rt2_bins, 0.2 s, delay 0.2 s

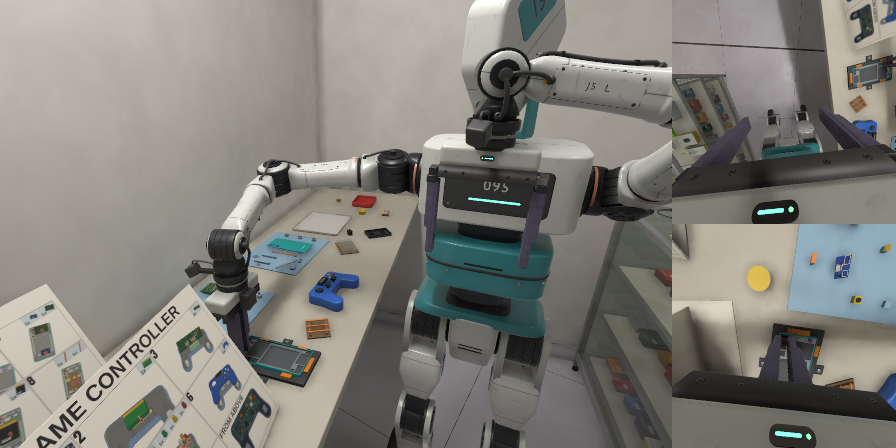R 432 -466 41, 0 0 -100, -100 -10 0, 12. L 373 -15 348, 0 0 -100, 0 -100 0, 128. Base. Camera 936 4 611, -84 -39 -38, -41 91 -1

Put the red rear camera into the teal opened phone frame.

0 128 127 128 128 128 128 235 128 128 128 128 128 128 0 128 128 128
